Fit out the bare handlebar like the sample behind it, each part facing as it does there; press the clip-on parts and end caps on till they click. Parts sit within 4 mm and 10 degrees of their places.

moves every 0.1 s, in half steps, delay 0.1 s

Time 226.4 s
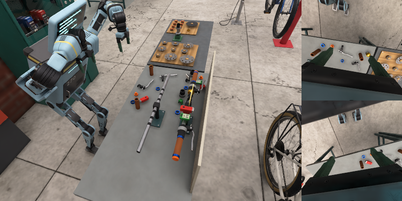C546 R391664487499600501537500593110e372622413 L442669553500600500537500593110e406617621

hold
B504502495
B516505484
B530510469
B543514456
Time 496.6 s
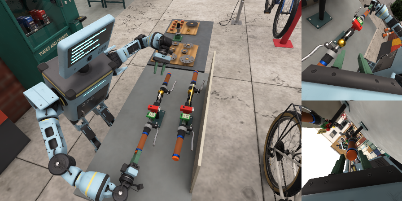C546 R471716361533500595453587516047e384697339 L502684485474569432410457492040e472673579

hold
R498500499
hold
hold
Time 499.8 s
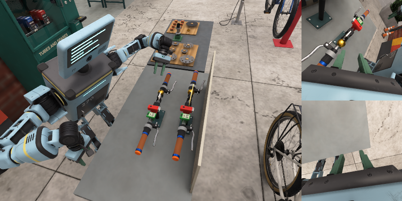C546 R413696344499600500467500406047e339655327 L502684484474569433410457492040e472673579

done
